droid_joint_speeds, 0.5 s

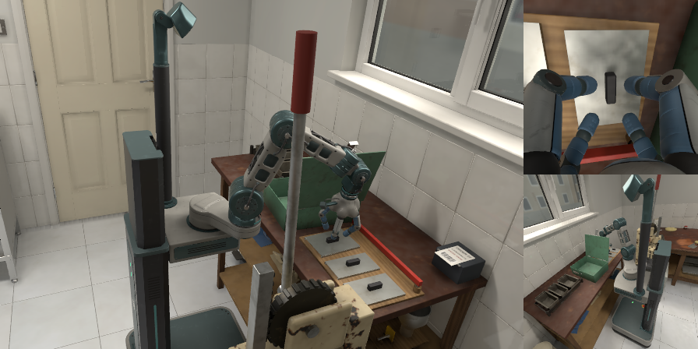R joints 61 -39 15 111 -17 57 -55, 475 -211 81, -1 18 -98, 68 72 12, 53, tips 0 -36 158, 36 0 158, 0 36 158, -36 0 158. Torso joints 581. Base. Camera -342 -1219 915, 39 80 -45, 91 -41 8

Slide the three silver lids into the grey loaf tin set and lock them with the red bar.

[-0.01, -0.04, 0.12, 0.12, 0.08, -0.24, -0.06, 0.79, 0.000, 0.012, 0.000, -0.011, 0.000, 0.000, 0.000, -0.011, 0.000, 0.011, 0.000, 0.000, 0.000, 0.000, 0.000, 0.000]
